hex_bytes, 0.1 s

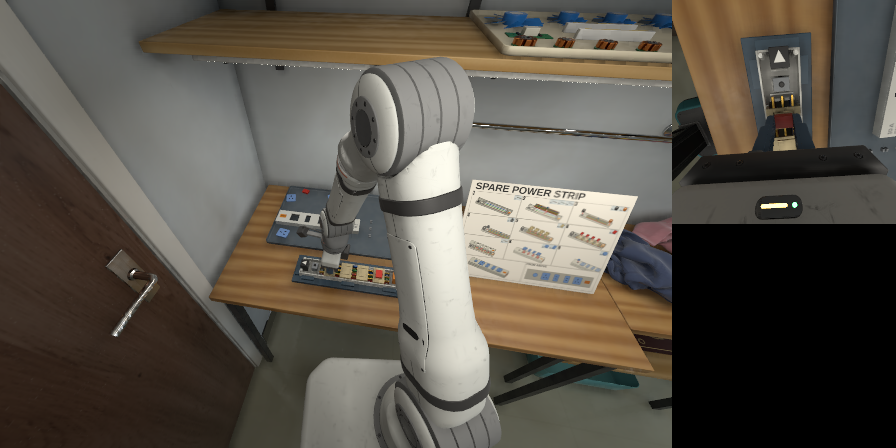R -15 670 437, -8 99 10, 17 -8 98, 25. Base. Camera 726, 0 74 67, 100 0 0

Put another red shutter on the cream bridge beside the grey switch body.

80181580585379D801FFF800800800
